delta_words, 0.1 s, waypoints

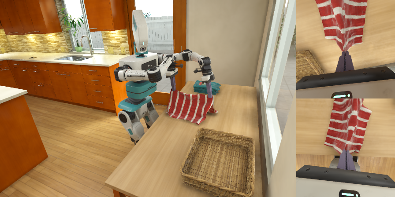R 171 583 1402, 9 99 -5, -54 0 -84, 2. L 418 585 1233, 17 98 -11, 54 1 84, 3. Base. Camera 1558, -3 42 91, 100 8 0

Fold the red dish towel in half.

R left 9 up 52 near 26 ccw 8 close 1 L right 18 up 52 away 26 ccw 3 close 1 B500500500
